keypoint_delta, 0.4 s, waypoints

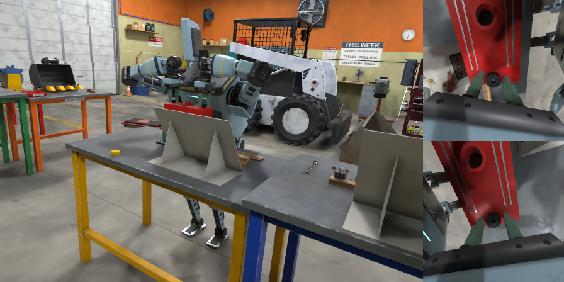R -207 232 1659, 0 100 -1, -57 0 -82, 42. L -27 231 1541, 0 100 -1, 80 1 60, 42. Base. Camera 1269, 2 27 96, 100 -6 0

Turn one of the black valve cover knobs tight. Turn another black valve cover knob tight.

R502500500447501510546501490 L499500500458500525542500477 B500500500
